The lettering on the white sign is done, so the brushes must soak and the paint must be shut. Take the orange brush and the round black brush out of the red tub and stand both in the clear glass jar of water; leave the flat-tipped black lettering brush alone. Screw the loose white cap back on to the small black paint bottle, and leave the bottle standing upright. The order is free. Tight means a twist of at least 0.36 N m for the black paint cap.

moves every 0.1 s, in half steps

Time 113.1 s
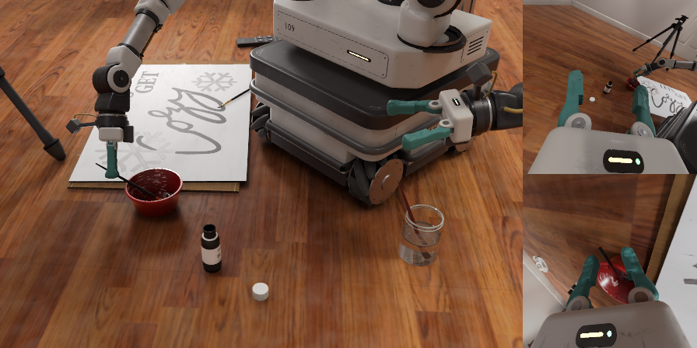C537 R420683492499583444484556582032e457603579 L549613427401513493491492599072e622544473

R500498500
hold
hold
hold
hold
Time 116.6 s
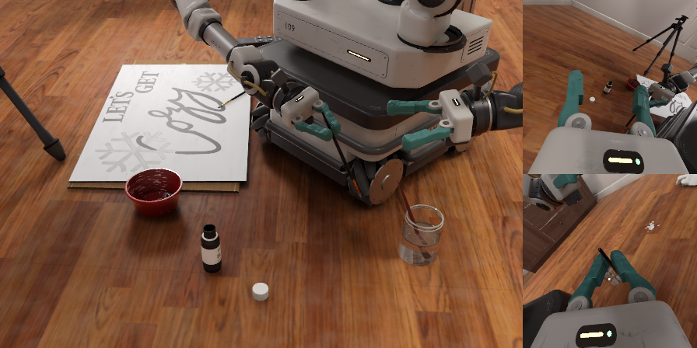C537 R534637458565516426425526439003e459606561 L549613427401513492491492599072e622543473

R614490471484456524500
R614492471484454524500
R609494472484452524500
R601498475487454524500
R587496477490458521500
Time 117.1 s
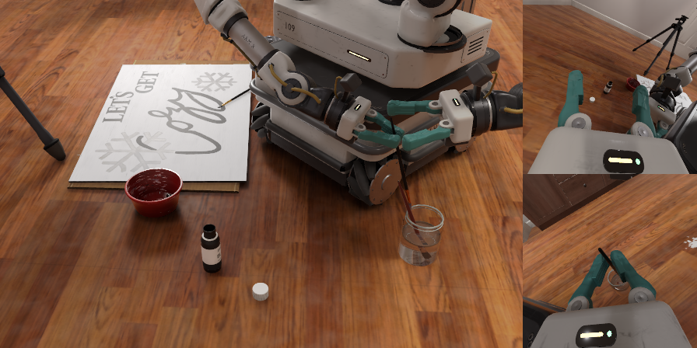C537 R561636452586523454452505412003e471586529 L549613427401513492491492599072e622543473

R562496484493470515500
R537496489496482510500
R518498496497492506500
R507496499
hold
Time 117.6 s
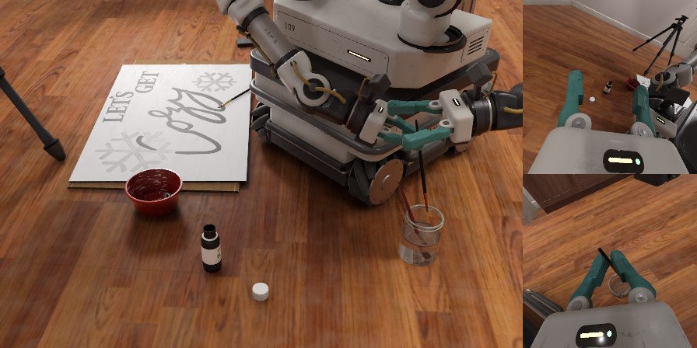C537 R568636450589527464463500407003e481579520 L549613427401513492491492599072e622543473

R500498500
hold
hold
R501508499
R503520500
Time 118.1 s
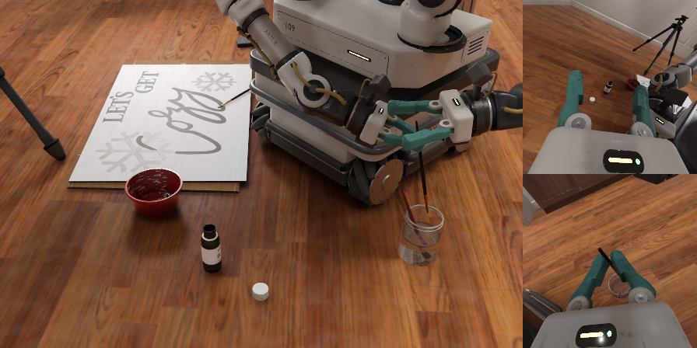C537 R568637449589527464463500407003e482579520 L549613427401513493491492599072e622543473

R507546499
R509566497500500500500
R510584496
R513588496
R511580497
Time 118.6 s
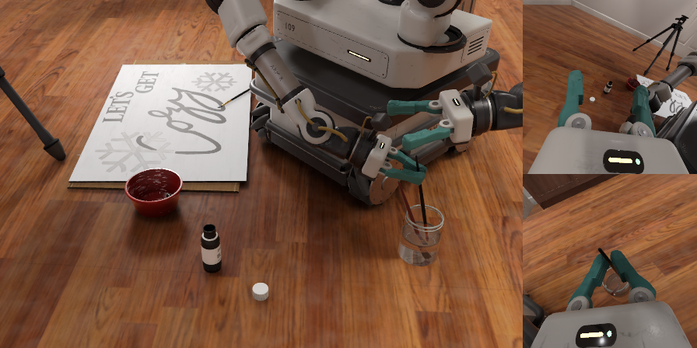C537 R571655449590527465463500407003e486592517 L549613427401513492491492599072e622543473

R507562499
R503538500
R500520500
R500506500
hold
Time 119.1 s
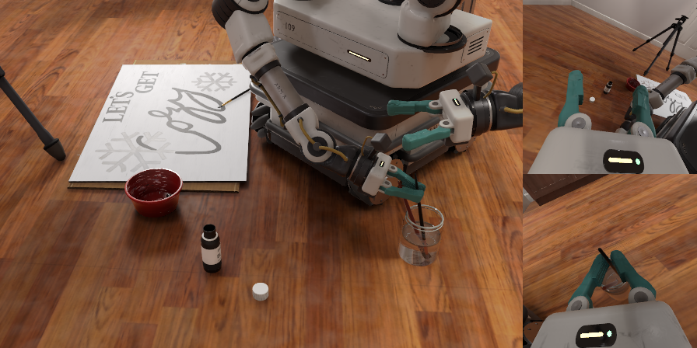C537 R572663448589527464463500407003e489599516 L549613427401513493491492599072e622543473

hold
hold
R500498500500500500528
hold
hold
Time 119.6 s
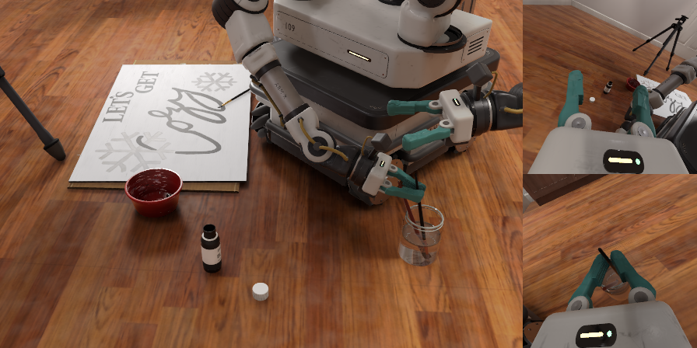C537 R572662448589527464463500407003e489599516 L549613427401513493491492599072e622543473

hold
hold
hold
R499496501500500500538
R493492504
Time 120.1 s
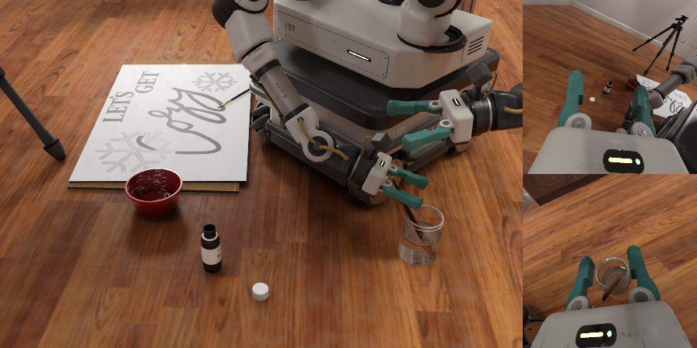C537 R571662448589527464463500407061e489599516 L549613427401513493491492599072e622543473

R486486505
R472476511
R462464515
R456450518
R459438518
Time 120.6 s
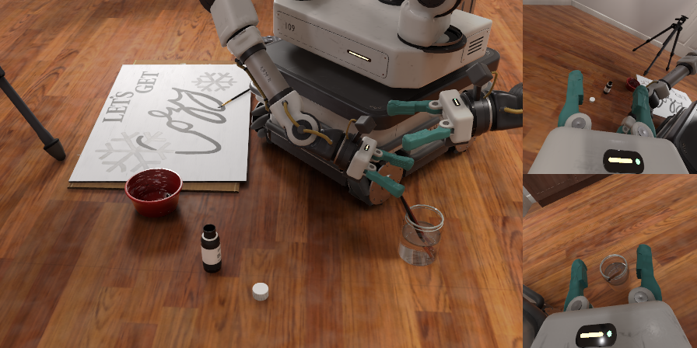C537 R563654452589527464462500407072e483592519 L549613427401513493491492599072e622543473

R464428515
R472424511
R480436508
R489454505
R496476504
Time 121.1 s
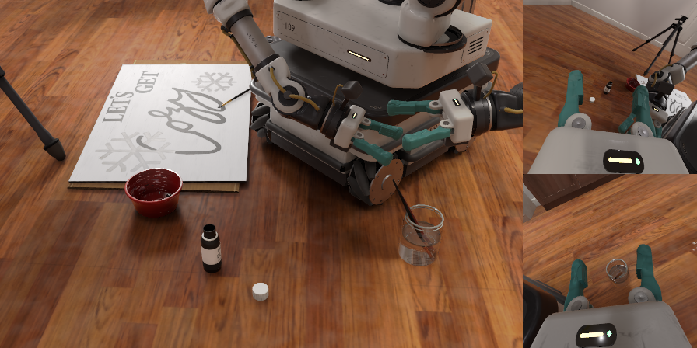C537 R558640454589527464462500407072e477579524 L549613427401513493491492599072e622543473

hold
hold
hold
hold
R500498500504502496500
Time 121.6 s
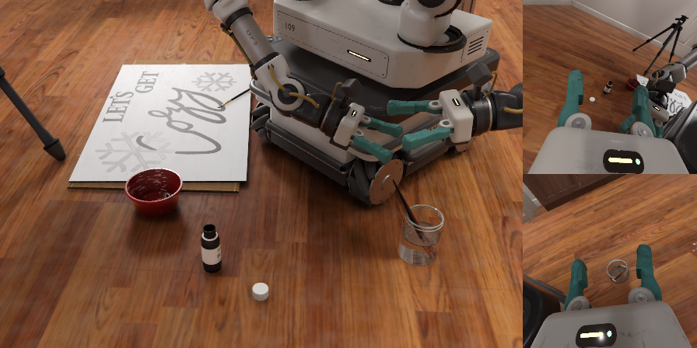C537 R558640454589527464463500407072e477578524 L549613427401513493491492599072e622543473

R500496500511504492500
R499494499520508486500
R500492497531512481500
R499492496540516472500e497508503
R497490494550520465500e496516501
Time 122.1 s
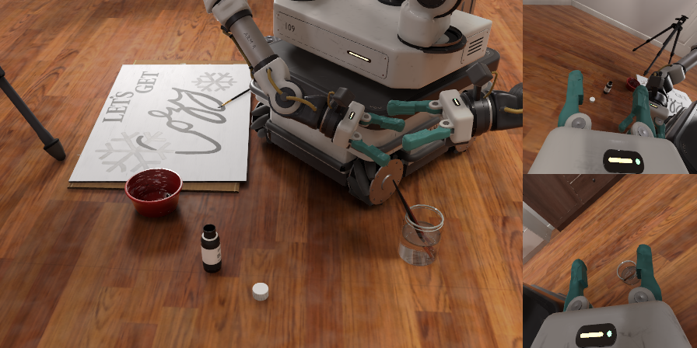C537 R558639453590521461457529415072e477578524 L549613427401513493491492599072e622543473

R496488493557522458500e494516503
R493486490567524452500e497514500
R492488489574524445500e497518500
R488486484580526439500
R485484481584526432500
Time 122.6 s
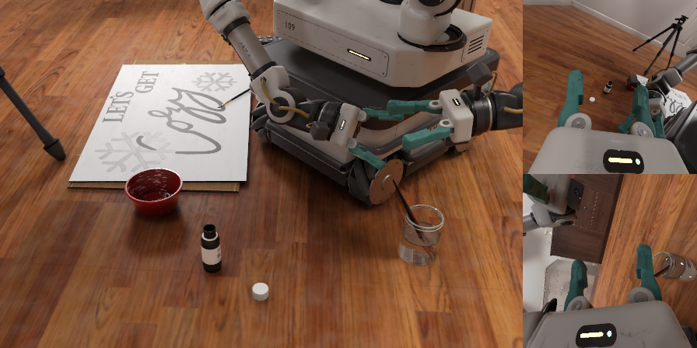C537 R555636450587507452471588462072e476582525 L549613427401513492491492599072e623543473

R478486477590526424500
R472488474592526417500
R466492471596526407500
R461494471596524401500e496520501
R454498470595524394500e497518503
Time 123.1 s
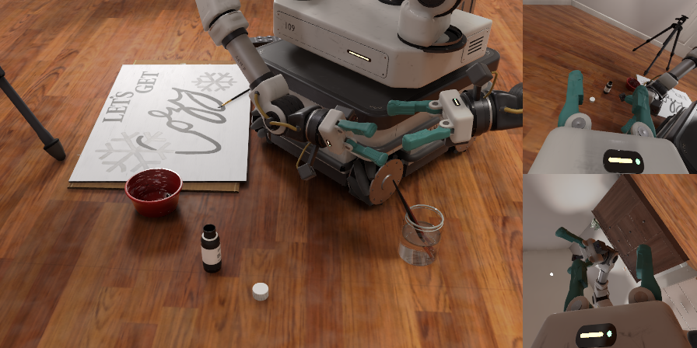C537 R548634443574491433544581538072e475586525 L549613427401513493491492599072e622543473

R445502469592524388500e497520503
R440508469590524380500e494522508
R433516471583522375500e496522507
R428524475575524371500e497522506
R424532479568526367500e497524506
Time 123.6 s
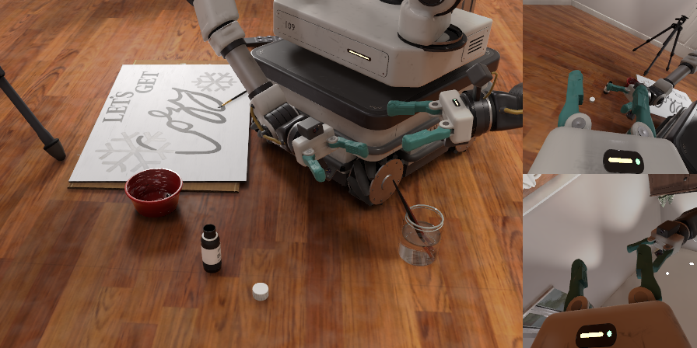C537 R531638436543485411583468546072e474591527 L549613427401513493491492599072e623543472

R421534485560528367500e496520507
R420542492552530366500e499520504
R419548497542532368500e500518503
R421552504533536368500e498522507
R422554512525538373500e498524507
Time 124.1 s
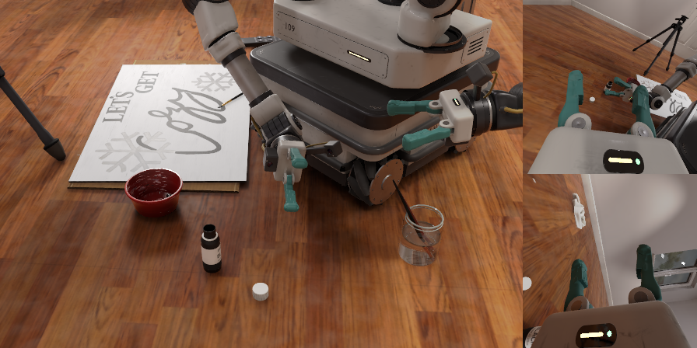C537 R512649435504495400503400506072e473596528 L549613427401513493491492599072e622543473

R425556517517540377500e498520507
R430558523510542387500e501516501
R436558529504544395500e501516504
R440556533501544404500e500518506
R447552535496544412500e501514504
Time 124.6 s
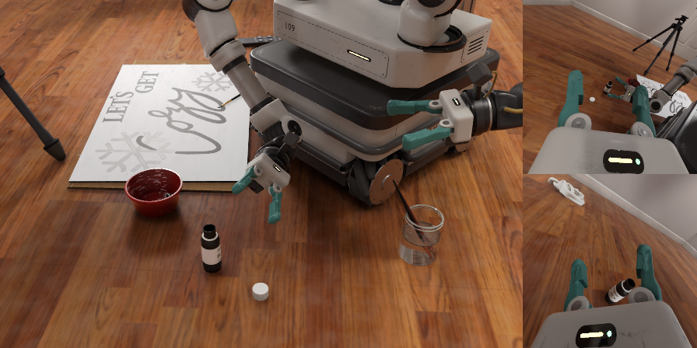C537 R495664441471512405424436515072e473601530 L549613427401513493491492599072e622543473

R454550536494544422500e501510501
R460544536491542431500e503510500
R466540536491538442500e501508501
R471534534491536450500e501508501
R477528528491530459500e501508501
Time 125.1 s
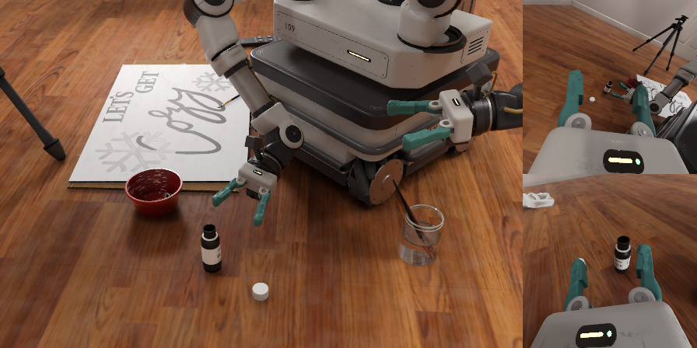C537 R486674450452526416412484545072e473603531 L549613427401513493491492599072e622543473

R483522522492526466500e500508503
R487516518493520476500e500506503
R493510513496514484500e500506503
R496504507e501500499
R497500503500502497500
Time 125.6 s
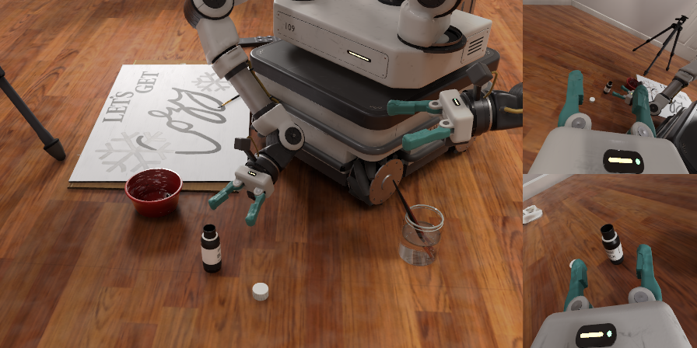C537 R484678453446531422418500557072e473605531 L549613427401513493491492599072e622543473

hold
hold
hold
L496504501504500496500
L489512500509498489500
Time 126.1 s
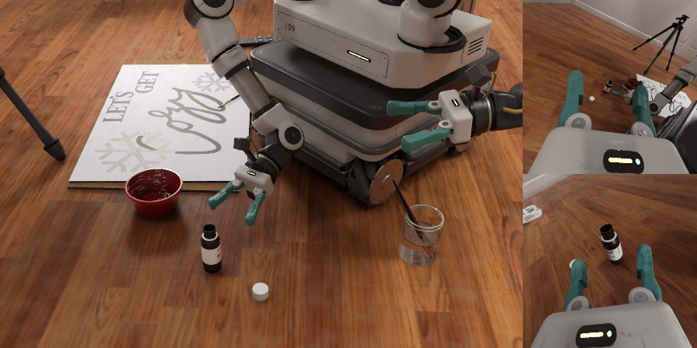C537 R484678453446531422417500556072e473604531 L549614427401515493491491599072e622543473

L477526500519496479500
L466538499526492469500
L455550499533490462500
L448558498536486457500
L445564498536484457500
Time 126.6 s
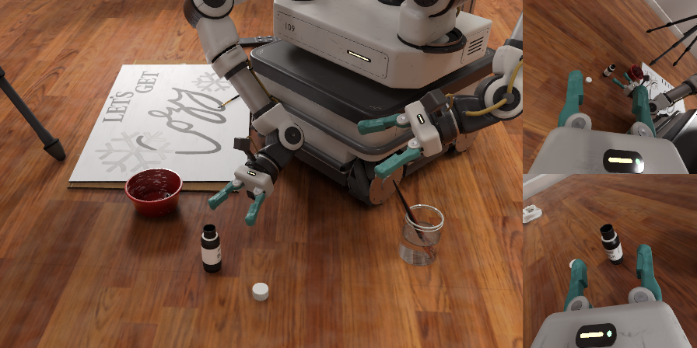C537 R484678453446531422417500556072e473604531 L538626426410544493478470593072e612539468

L441566499535480455500
L439568498533478454500
L436568498532476452500
L435572496530474454500
L435574496528472454500
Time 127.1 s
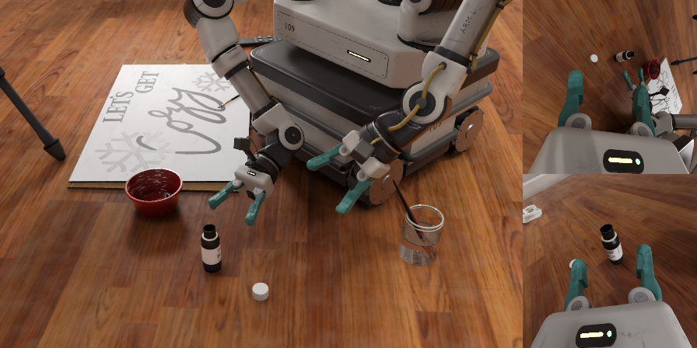C537 R484678453446531422417500556072e473604531 L523644425434575496448459575072e592539458

L436576498525470454500
L438576499522468454500
L439578498519466454500
L439580498516464454500
L443582496512464452500
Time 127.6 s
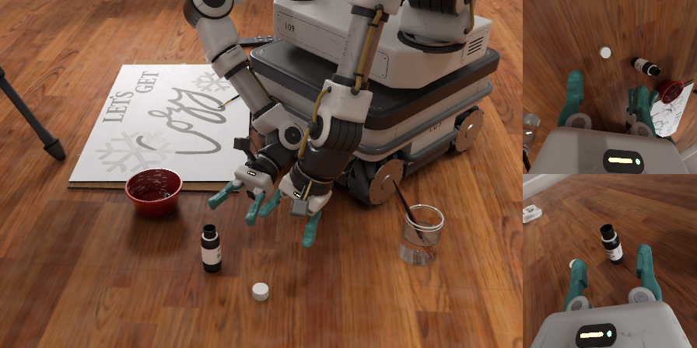C537 R484678453446531422417500556072e473604531 L509662425464593499420470552072e551547459

L449578496509464452500
L458572497506468455500
L466562499503472463500
L477544500500480475500
L487528501500488483500
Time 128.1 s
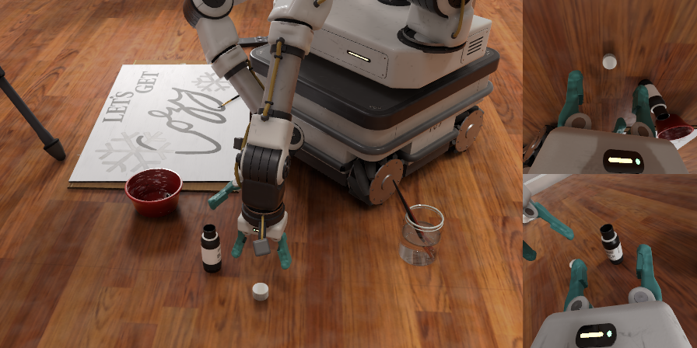C537 R484678453446531422417500556072e473604531 L499679424498600500404498528072e524569472

L494512500
hold
hold
hold
hold
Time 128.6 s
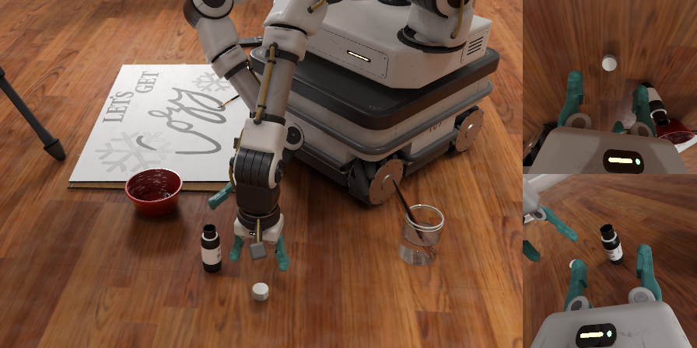C537 R484678453446531422417500556072e473604531 L498681424500600500404500527072e523573473

hold
hold
L500496500
hold
hold
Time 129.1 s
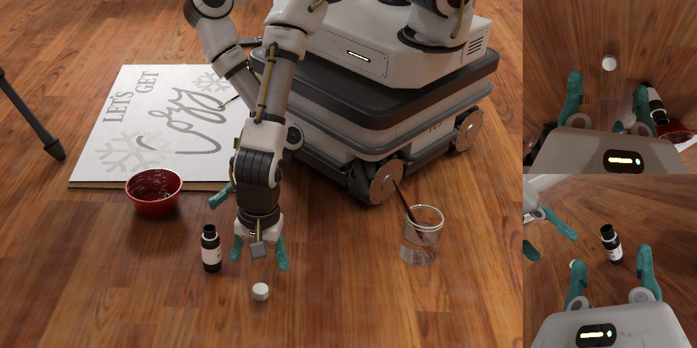C537 R484678453446531422417500556072e473604531 L498680424500600500404500527072e523572473

hold
Re504496493
Re512484480
R500498500500500500494e517476472 L501498501500500500478
R497504494497500503500 L501506501
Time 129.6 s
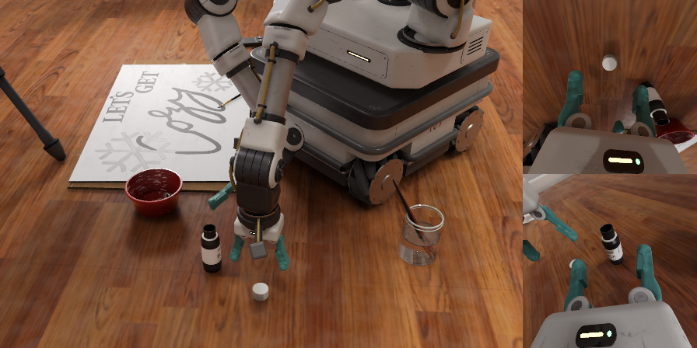C537 R484678453447531421417500556072e475601528 L498681424500600500404500527072e523572473

R493514490491502506500 L500516500
R485528479483502511500 L500536500
R479540470476500515500 L501554501
R474542461477500517500 L501564501
R471536459483500514500 L501560501
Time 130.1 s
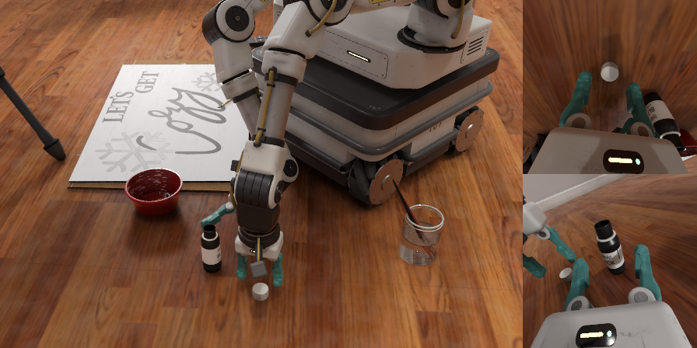C537 R479686446443513419418500557066e483613525 L498692424500600501404500527050e523581472

R470524457489500508500 L500550500e506542486
R472514460 L500536500
R481504471e526512492 L500522500
R489500483e519500490 L500512500
R496500493e513498493
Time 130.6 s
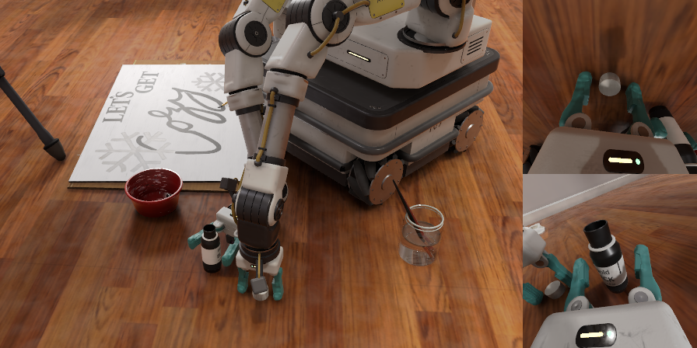C537 R474689438443508418418500557066e491619523 L498700424500600500404500527050e524588469

R499500496
hold
R500498500500500500460 L500498500500500500460
R499498501500500500460 L500498500500500500460
R499498501500500500460 L501498499499500499460
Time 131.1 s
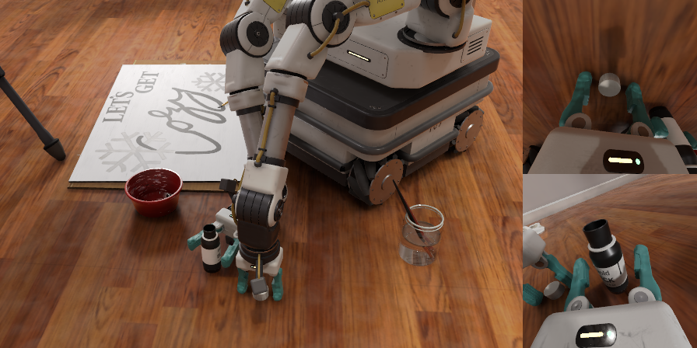C537 R473689438443509418418500557058e492619523 L498700424500600500404500527050e524589469

hold
R500498500500500500460
R500498500500500500490
R500498500500500500490 L500498500499500501460
R500498500500500500490 L500498500499500501490
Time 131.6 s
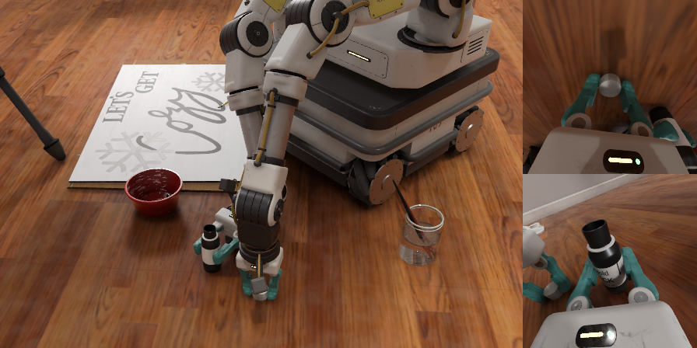C537 R473689438443509418418500557029e492619523 L498700424500600499404500527027e523589470

L500498500500498500490
L500498500500498500490
L500498500500500500500
hold
hold
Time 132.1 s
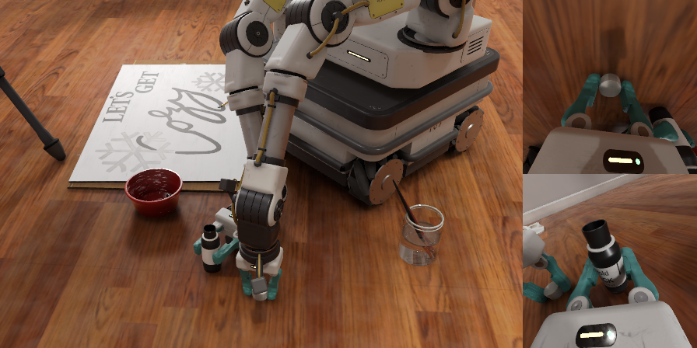C537 R473689438443509418418500557029e492619523 L498700424500600500404500526027e523589470

hold
hold
L500488500
L499478501500496500500
L496462504500482500500
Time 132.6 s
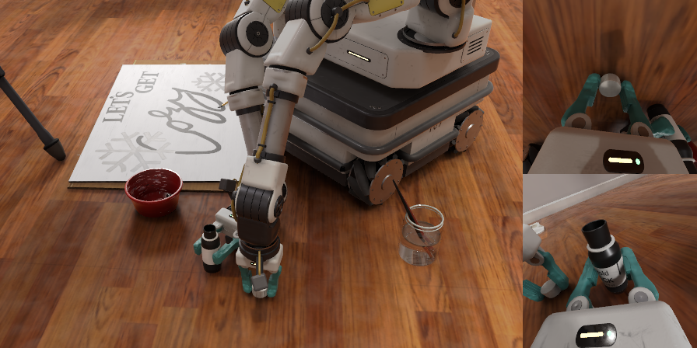C537 R473689438443509418418500557029e492619523 L498697424500600500403500524027e523587470

L491448508500466500500
L484438512500444500500
L480436517501426499500
L473438521501414499500
L471442522501410499500
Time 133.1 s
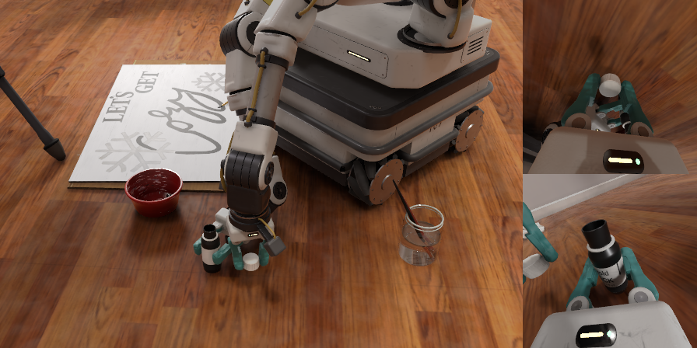C537 R473689438443509418418500557029e492619523 L493683428500600500405500469027e520577478

L469446525500410500500
L467450526500410500500e489478541
L467456526500410500500
L466460525501410499500
L467468526501412499500
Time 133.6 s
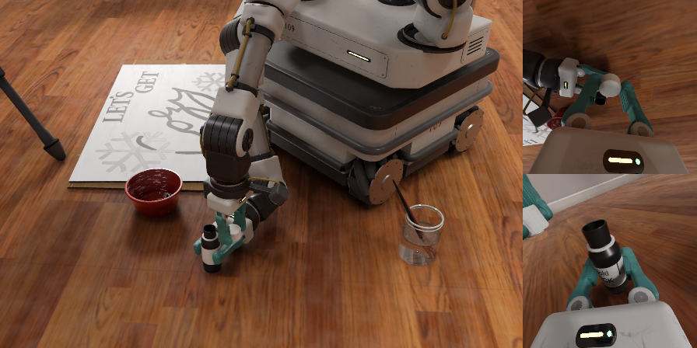C537 R473689438443509418418500557029e492619523 L485672434500600500454500411027e517573488

L467472526500410500500
L469480525500408500500
L470486524500410500500
L473496521500414500500
L474504519500418500500
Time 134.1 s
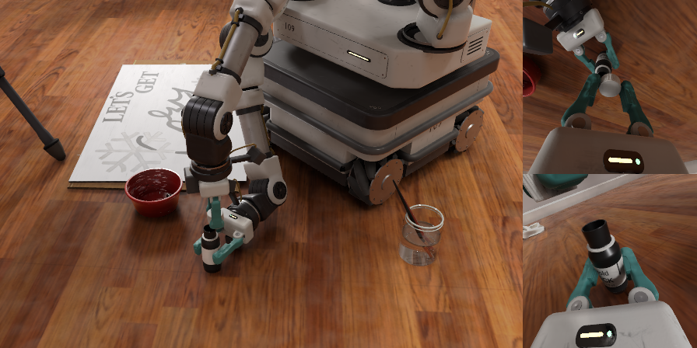C537 R473689438443509418418500557029e492619523 L478668440500600500528500404027e514575496

L481512515500434500500
L487518510500452500500
L494518506499472501500
L497514503
L501506501500498500500e501500496
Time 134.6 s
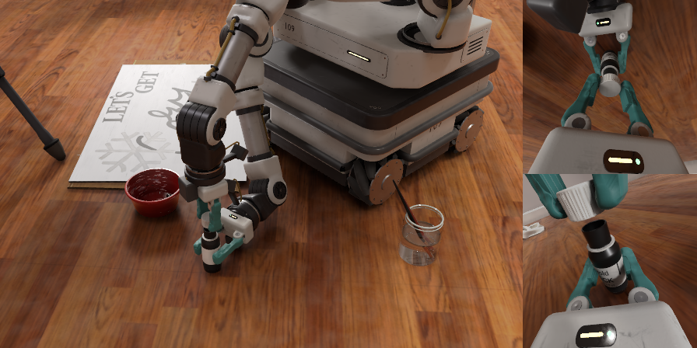C537 R473689438443509418418500557029e492619523 L476672442500600500555500416027e514580498

L500502500e502500493
hold
hold
hold
hold
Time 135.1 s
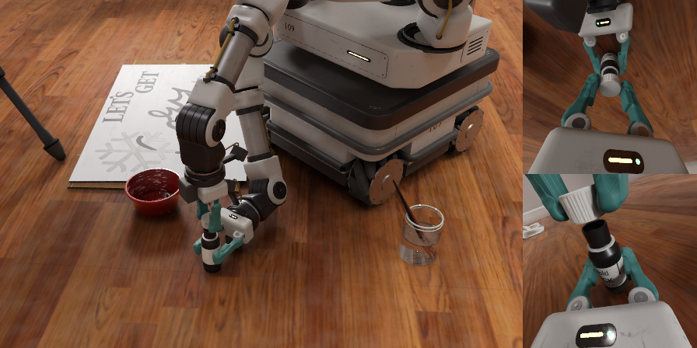C537 R473689438443509418418500557029e492619523 L476673442501600500555500416027e514580497

hold
L500500500
L500502500
L499504499
L499506499
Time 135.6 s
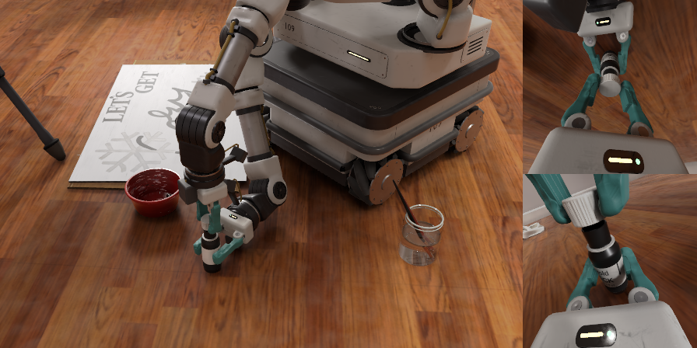C537 R473689438443509418418500557029e492619523 L475674442501600500555500416027e514580497

L499508499
L500510500
L500512500
L500514500
L500512500
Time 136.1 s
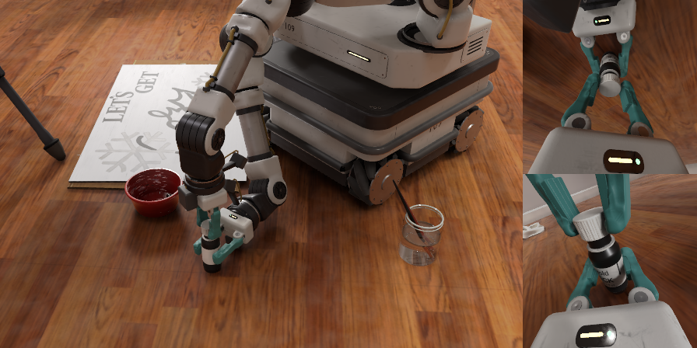C537 R473689438443509418418500557029e492619523 L475677441501600500555500416027e514583496

L501508501
hold
hold
L500502500500516500500
L500502500500536500500
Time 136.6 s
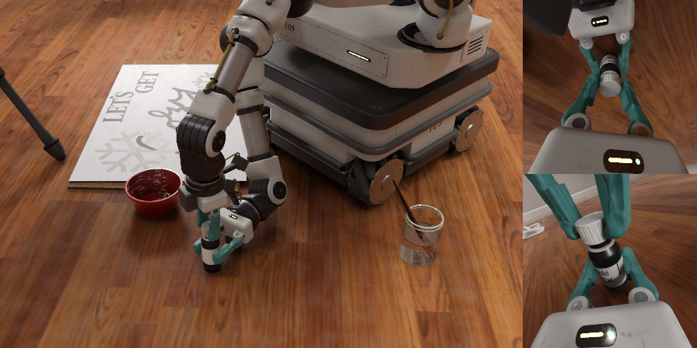C537 R473689438443509418418500557029e492619523 L475677441500600501549500413027e514583495

L500502500500562500500
L500502500499582501500
L501502501499598501500
L501502501500608500500e503490486
L501502501500616500500
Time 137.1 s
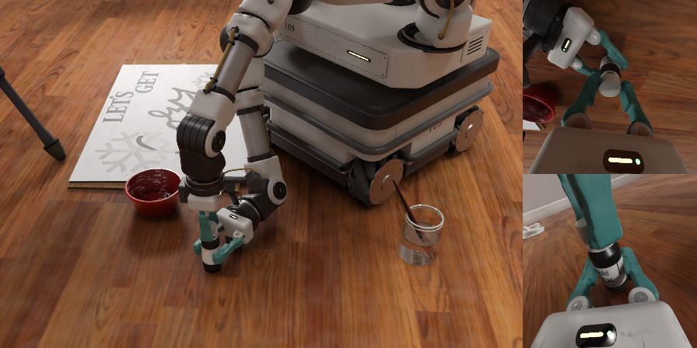C537 R473689438443509418418500557029e492619523 L475678442500600500475500403027e514581494

L501502501500618500500
L501502501500618500500
L501502501500618500500
L501502501500618500500e506488477
L501502501500618500500
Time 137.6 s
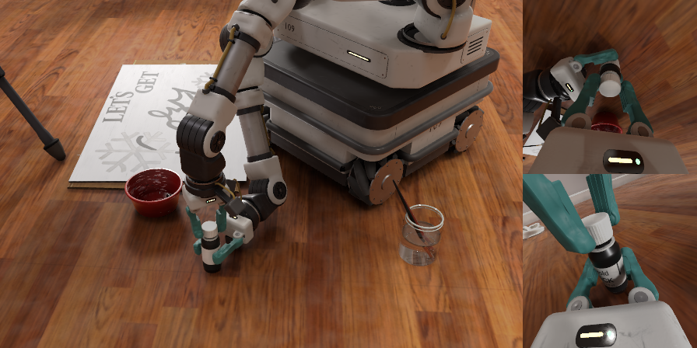C537 R473689438443509418418500557029e492619523 L475678442501600500409500459027e515578490

L501502501501618501500
L501502501501618501500
L501502501501618501500
L501502501500616500500
L500502500500618500500e501502496
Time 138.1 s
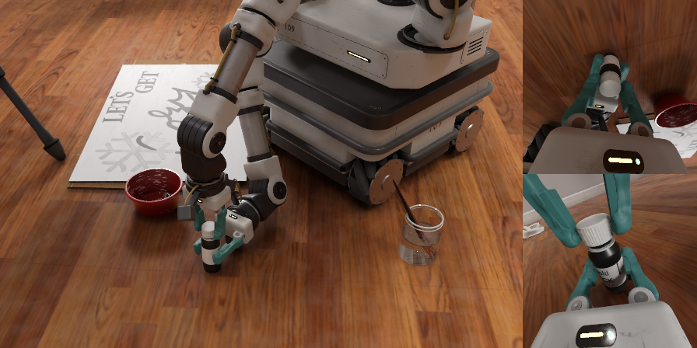C537 R473689438443509418418500557029e492619523 L476678442500600499422500562027e517575486

L500502500500618500500
L500502500501618501500e499506501
L501502499501616501500
L500502500500618500500e499506499
L500502500500618500500e500504500
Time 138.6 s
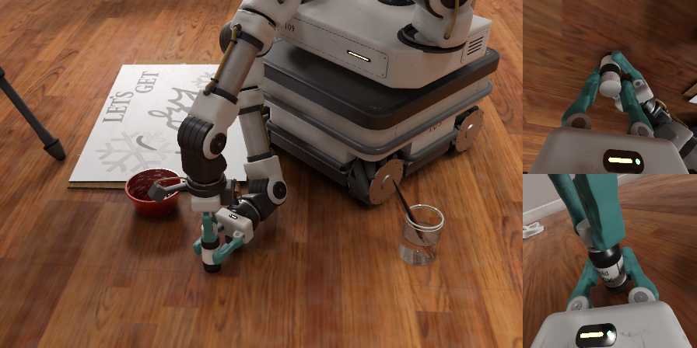C537 R473689438443509418418500557029e492619523 L476678441500600500509500600027e517575485

L500502500500618500500
L500502500500616500500e500504497
L501502501500606500500e497508500
L501502501500592500500
L501502501500582500500e499506496
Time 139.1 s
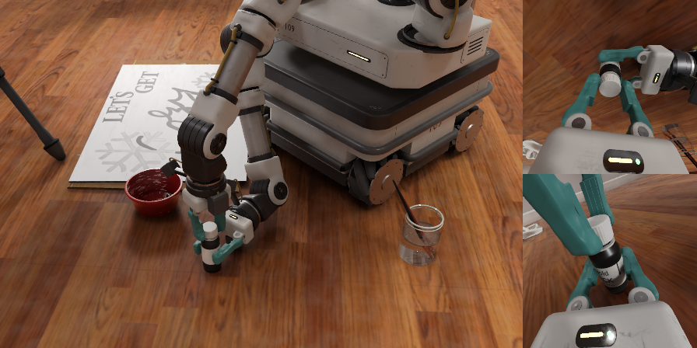C537 R473689438442509419419500558029e492620523 L476678441500600500582501557027e517575485

L501502499500574500500
L500502500500566500500e499506501
L500502500500558500500
L501502501500538500500
hold
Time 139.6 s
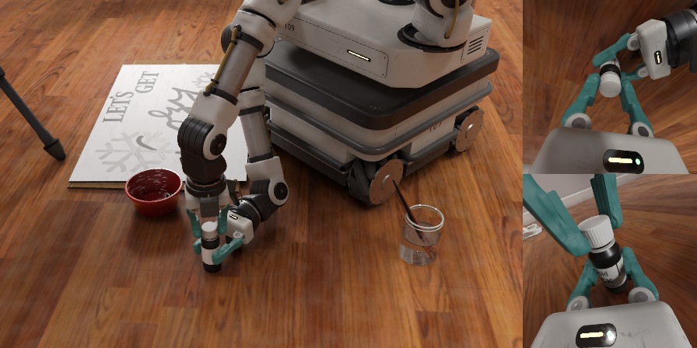C537 R473689438442509419419500559029e493620523 L475678441499600500598501519027e517576485

L501502499500508500500
L500502500
hold
L500502500499506499525
hold
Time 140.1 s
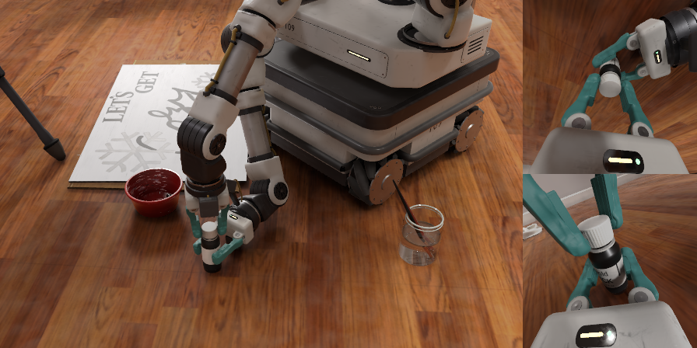C537 R473689438442509419419500559029e493620523 L475678441500600500598500518027e517576485

hold
L501502499500504500500
hold
hold
L500492500
